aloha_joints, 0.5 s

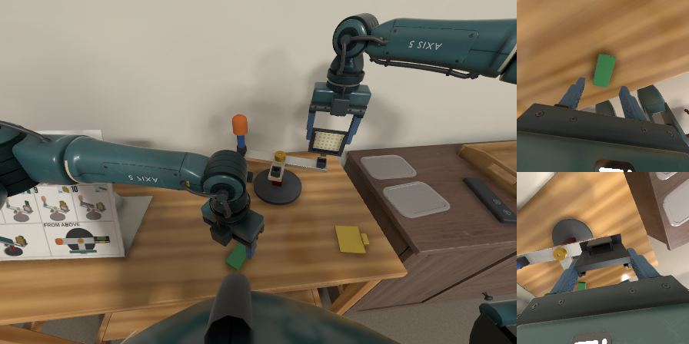R joints 114 39 -109 85 -72 88 61, 519 -223 211, 1 -1 -100, -32 -95 1, 84. L joints 89 20 -99 116 -95 82 60, 331 19 69, -1 0 -100, -60 -80 0, 63. Torso joints 354. Base. Head -6 43. Camera 112 -8 487, 73 -7 -68, -10 -100 0
[1.550, 0.346, -1.728, 2.028, -1.653, 1.434, 1.050, 0.57, 1.983, 0.682, -1.908, 1.487, -1.264, 1.537, 1.071, 0.76, 0.354, 0.000, 0.000, 0.000, -0.099, 0.750]

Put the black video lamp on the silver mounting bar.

[1.550, 0.346, -1.727, 2.029, -1.653, 1.433, 1.049, 0.57, 1.973, 0.681, -1.910, 1.490, -1.264, 1.533, 1.076, 0.67, 0.354, 0.000, 0.000, 0.000, -0.097, 0.750]
